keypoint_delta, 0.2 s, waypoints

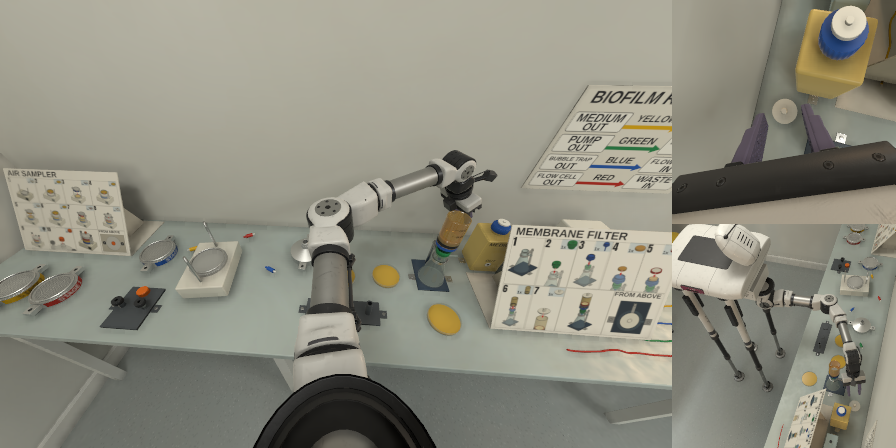R 407 469 557, 45 87 18, 37 0 -93, 42. Base. Camera 649, 0 67 74, 100 0 0

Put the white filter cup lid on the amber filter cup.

R505552515513498493501498489 B500500500
